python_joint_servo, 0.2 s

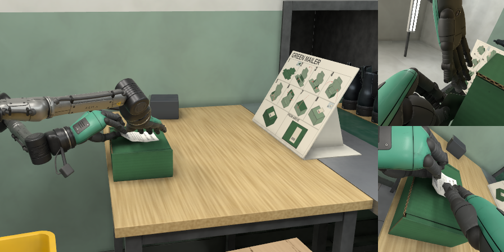R joints 77 43 -72 76 106 -56 -52, 598 -131 822, 4 11 -99, 31 94 12, 27, tips 51 106 74, 27 143 97, 5 153 102, -18 145 98, -40 124 84. L joints 41 2 -72 82 -71 -88 64, 561 -25 855, 76 53 -37, -53 18 -83, 0, tips 16 -41 123, 22 -52 125, 4 -51 125, -12 -46 121, -28 -49 109. Torso joints 201. Base. Camera 485 -1168 1211, 22 93 -29, 97 -23 0
right.servo_j([1.337, 0.752, -1.263, 1.335, 1.848, -0.973, -0.907])
right.gripper.move(0.027)
right.move_thumb(0.051, 0.106, 0.074)
right.move_index(0.027, 0.143, 0.097)
right.move_middle(0.005, 0.153, 0.102)
right.move_ring(-0.018, 0.145, 0.098)
right.move_little(-0.040, 0.124, 0.084)
left.servo_j([0.724, 0.037, -1.252, 1.431, -1.247, -1.535, 1.123])
left.gripper.move(0.000)
left.move_thumb(0.016, -0.041, 0.123)
left.move_index(0.022, -0.052, 0.125)
left.move_middle(0.004, -0.051, 0.125)
left.move_ring(-0.012, -0.046, 0.121)
left.move_little(-0.028, -0.049, 0.109)
torso.move(0.201)
base.move(0.000, 0.000, 0.000)

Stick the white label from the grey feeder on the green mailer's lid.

right.servo_j([1.339, 0.706, -1.241, 1.252, 1.890, -1.032, -1.011])
right.gripper.move(0.028)
right.move_thumb(0.052, 0.106, 0.074)
right.move_middle(0.005, 0.153, 0.103)
right.move_little(-0.040, 0.125, 0.084)
left.servo_j([0.723, 0.094, -1.260, 1.504, -1.228, -1.473, 1.123])
left.move_thumb(0.014, -0.048, 0.120)
left.move_index(0.021, -0.045, 0.123)
left.move_middle(0.004, -0.047, 0.123)
left.move_ring(-0.012, -0.047, 0.121)
